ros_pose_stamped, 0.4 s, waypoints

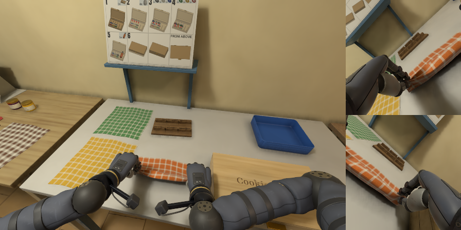R 425 -59 53, 40 -4 -92, 92 0 40, 0, tips 14 38 124, 23 48 125, 5 51 126, -12 47 122, -28 49 109. L 458 152 53, 40 -7 -92, -88 27 -40, 0, tips 18 -39 124, 24 -52 126, 6 -47 125, -13 -47 122, -27 -48 109. Base. Head 1 38. Camera 136 3 573, 79 2 -62, 3 -100 0
right_pose: {position: {x: 0.4250, y: -0.0590, z: 0.0528}, orientation: {x: 0.694, y: 0.690, z: 0.129, w: 0.159}}
right_gripper: {position: 0.0000}
right_thumb: {thumb_x: 0.0137, thumb_y: 0.0380, thumb_z: 0.1240}
right_index: {index_x: 0.0226, index_y: 0.0484, index_z: 0.1251}
right_middle: {middle_x: 0.0052, middle_y: 0.0514, middle_z: 0.1258}
right_ring: {ring_x: -0.0125, ring_y: 0.0473, ring_z: 0.1220}
right_little: {little_x: -0.0280, little_y: 0.0493, little_z: 0.1092}
left_pose: {position: {x: 0.4583, y: 0.1524, z: 0.0528}, orientation: {x: -0.584, y: 0.785, z: -0.151, w: 0.140}}
left_gripper: {position: 0.0000}
left_thumb: {thumb_x: 0.0178, thumb_y: -0.0388, thumb_z: 0.1241}
left_index: {index_x: 0.0236, index_y: -0.0518, index_z: 0.1262}
left_middle: {middle_x: 0.0064, middle_y: -0.0466, middle_z: 0.1251}
left_ring: {ring_x: -0.0126, ring_y: -0.0469, ring_z: 0.1220}
left_little: {little_x: -0.0274, little_y: -0.0485, little_z: 0.1094}
base: {forward: 0.0000, left: 0.0000, turn_left: 0.000}
head: {pan: 0.026, tilt: 0.667}

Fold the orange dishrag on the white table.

right_pose: {position: {x: 0.4024, y: -0.0551, z: 0.0309}, orientation: {x: 0.694, y: 0.692, z: 0.124, w: 0.155}}
right_thumb: {thumb_x: 0.0186, thumb_y: 0.0656, thumb_z: 0.1117}
right_index: {index_x: 0.0185, index_y: 0.0318, index_z: 0.1168}
right_middle: {middle_x: 0.0051, middle_y: 0.0428, middle_z: 0.1214}
right_ring: {ring_x: -0.0124, ring_y: 0.0472, ring_z: 0.1220}
right_little: {little_x: -0.0279, little_y: 0.0500, little_z: 0.1092}
left_pose: {position: {x: 0.4346, y: 0.1564, z: 0.0312}, orientation: {x: -0.585, y: 0.786, z: -0.146, w: 0.134}}
left_thumb: {thumb_x: 0.0183, thumb_y: -0.0668, thumb_z: 0.1111}
left_index: {index_x: 0.0186, index_y: -0.0328, index_z: 0.1182}
left_middle: {middle_x: 0.0049, middle_y: -0.0398, middle_z: 0.1217}
left_little: {little_x: -0.0275, little_y: -0.0484, little_z: 0.1094}
base: {forward: 0.0000, left: 0.0000, turn_left: -0.001}
